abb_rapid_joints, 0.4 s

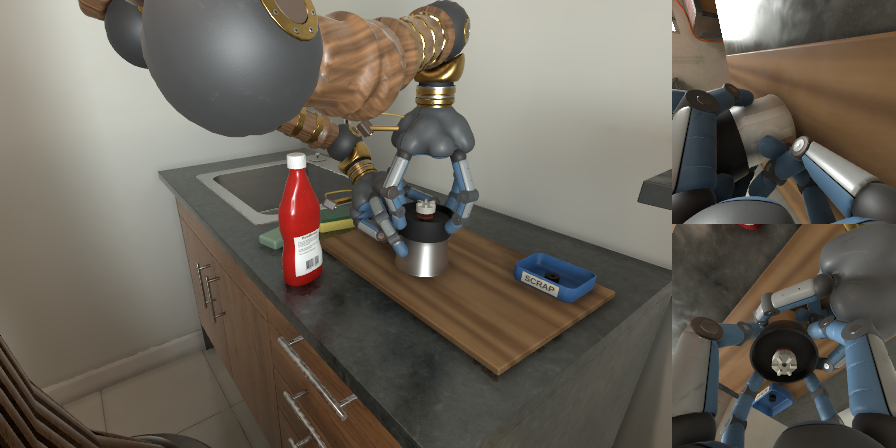R joints 53 29 -75 92 28 -99 28, 637 -250 115, 0 0 -100, 100 -7 0, 97, tips 0 -58 179, 57 0 179, 0 58 179, -58 -1 178. L joints -46 36 63 40 19 -73 -66, 640 -216 21, -6 -78 -62, -67 49 -56, 13, tips 0 -37 112, 71 2 179, -2 -70 179, 22 0 131. Torso joints 623. Base. Camera 140 -651 365, 55 73 -40, 80 -61 -2
T_ROB_R: MoveAbsJ [53.4,28.9,-74.8,91.6,28.0,-98.7,28.2], vmax, fine, tool0;
T_ROB_R: g_MoveTo 96.7;
T_ROB_R: Set_thumb [0.0,-57.9,178.5];
T_ROB_R: Set_index [57.4,0.4,178.9];
T_ROB_R: Set_middle [0.0,58.4,178.8];
T_ROB_R: Set_ring [-58.1,-0.6,178.5];
T_ROB_L: MoveAbsJ [-45.5,36.3,62.9,40.0,19.3,-73.1,-66.2], vmax, fine, tool0;
T_ROB_L: g_MoveTo 13.1;
T_ROB_L: Set_thumb [0.0,-37.3,112.3];
T_ROB_L: Set_index [71.2,2.0,178.8];
T_ROB_L: Set_middle [-2.2,-70.0,178.7];
T_ROB_L: Set_ring [22.1,-0.2,130.6];
Set_torso [622.5];
Set_base [0.0,0.0,0.0];

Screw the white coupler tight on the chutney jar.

T_ROB_R: MoveAbsJ [52.8,29.6,-73.3,94.3,29.0,-101.9,29.3], vmax, fine, tool0;
T_ROB_R: g_MoveTo 111.5;
T_ROB_R: Set_thumb [0.0,-65.9,178.5];
T_ROB_R: Set_index [66.4,-0.3,178.9];
T_ROB_R: Set_middle [0.0,65.4,178.8];
T_ROB_R: Set_ring [-65.1,-0.6,178.5];
T_ROB_L: MoveAbsJ [-45.3,36.6,62.6,39.6,18.5,-72.9,-65.6], vmax, fine, tool0;
T_ROB_L: g_MoveTo 0.5;
T_ROB_L: Set_thumb [0.0,-33.9,122.3];
T_ROB_L: Set_index [51.5,-8.9,176.1];
T_ROB_L: Set_middle [8.0,-50.9,176.0];
T_ROB_L: Set_ring [26.6,0.5,118.1];
